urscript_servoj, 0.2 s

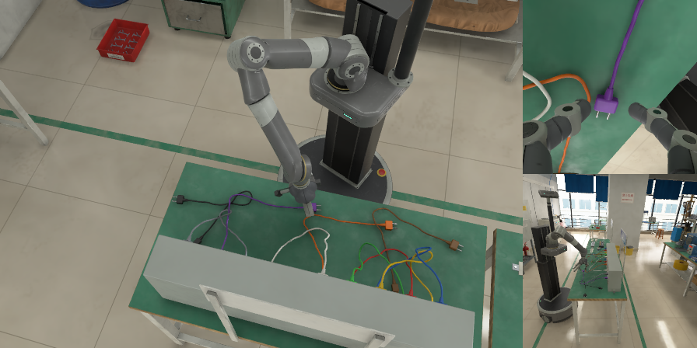R joints 34 61 52 126 -84 47 -171, 423 119 837, -13 10 -99, -66 -75 1, 46, tips 0 -36 176, 30 125 157, 0 34 178, -30 124 157. Torso joints 842. Base. Camera 1091 554 2471, -35 -35 -87, -64 77 -5
servoj([0.5928, 1.0698, 0.8991, 2.1993, -1.4627, 0.8127, -2.9767])
rq_move(177)
set_thumb([0.000, -0.036, 0.176])
set_index([0.030, 0.125, 0.157])
set_middle([0.000, 0.034, 0.178])
set_ring([-0.030, 0.124, 0.157])
set_torso([0.842])
set_base([0.000, 0.000, 0.0000])

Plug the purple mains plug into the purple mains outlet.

servoj([0.5617, 1.0886, 0.8793, 2.1927, -1.4862, 0.7986, -2.9462])
rq_move(178)
set_thumb([0.000, -0.037, 0.177])
set_index([0.030, 0.125, 0.156])
set_middle([0.000, 0.034, 0.179])
set_ring([-0.030, 0.125, 0.157])
set_base([0.000, 0.000, -0.0001])
